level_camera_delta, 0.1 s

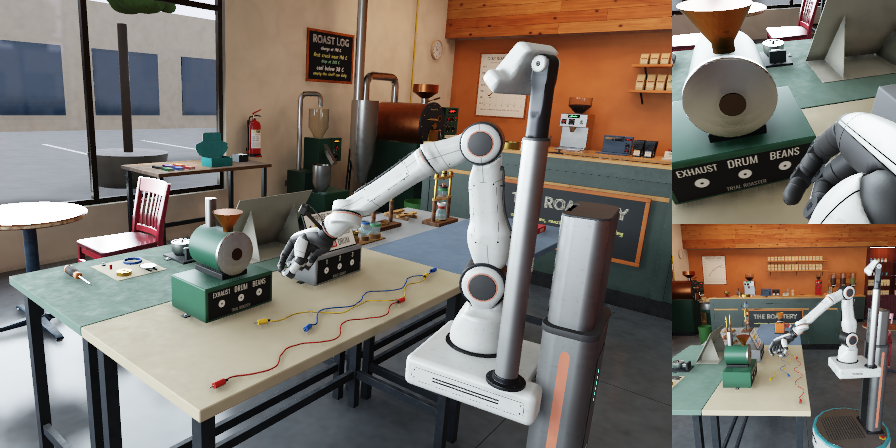R -144 532 1514, -51 84 -21, -30 6 95, 15, tips 24 41 155, 24 92 157, 9 62 105, -14 57 94, -30 56 85. Base. Camera 691, 1 24 97, 100 -4 0

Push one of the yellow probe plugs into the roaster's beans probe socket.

R500519500500500500499t500500500i500501500m500500500r500500500l500500500 B500500500
